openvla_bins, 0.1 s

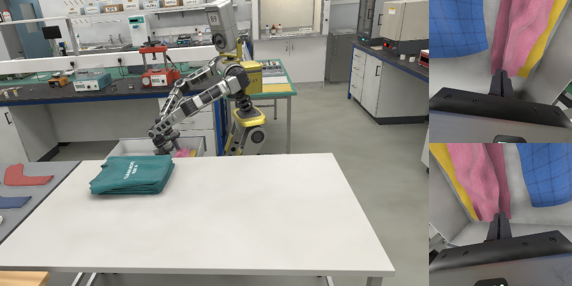R -235 31 1995, 43 79 43, -90 34 26, 2. L -254 113 1825, 42 84 36, 90 -34 -26, 2. Base. Camera 1571, -8 -90 -42

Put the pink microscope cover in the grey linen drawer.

126 128 128 128 126 129 3 126 128 128 128 127 130 4 128 128 128
